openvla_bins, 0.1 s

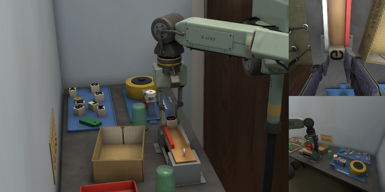R 71 53 1317, 4 92 39, -99 9 -11, 29. Base. Camera 649, -4 -92 -38

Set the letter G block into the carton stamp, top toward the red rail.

128 128 128 128 128 128 83 128 128 128
